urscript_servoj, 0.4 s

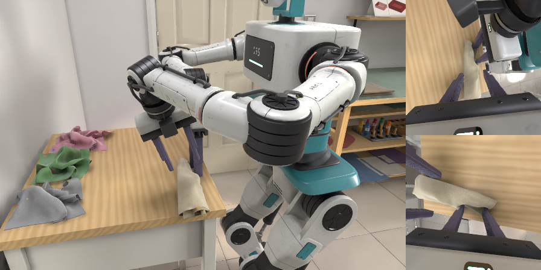R joints 79 12 -90 111 -102 84 98, 328 46 820, 0 13 -99, 1 -99 -13, 54. L joints 84 43 -81 103 109 -91 -26, 378 125 896, -30 -25 -92, -95 -1 31, 60. Torso joints 305. Base. Camera 471 789 1270, -19 -89 -41, -98 21 0
servoj([1.3811, 0.2163, -1.5702, 1.9328, -1.7788, 1.4685, 1.7038]) # right
rq_move(147) # right
servoj([1.4648, 0.7470, -1.4174, 1.8057, 1.9066, -1.5956, -0.4470]) # left
rq_move(135) # left
set_torso([0.305])
set_base([0.000, 0.000, 0.0000])

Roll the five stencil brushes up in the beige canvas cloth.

servoj([1.3767, 0.1886, -1.5813, 1.9002, -1.7787, 1.4756, 1.7006]) # right
rq_move(135) # right
servoj([1.4648, 0.7462, -1.4173, 1.8029, 1.9073, -1.5965, -0.4488]) # left
set_base([0.000, 0.000, -0.0002])
